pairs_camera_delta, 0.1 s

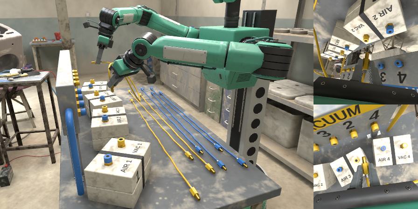R -281 -209 1127, -32 91 28, -20 -35 91, 15. L -163 -78 870, -61 52 60, -55 27 -79, 15. Base. Camera 1270, -1 -93 -36

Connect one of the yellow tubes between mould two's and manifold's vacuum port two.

R: position x=-22 y=+27 z=-10 rotation rx=+0.0 ry=-5.2 rz=-1.9 grip=-15 | L: position x=-29 y=+15 z=+21 rotation rx=+4.5 ry=-3.7 rz=+3.0 grip=-15 | base forward=+0 left=+0 turn_left=+0.0
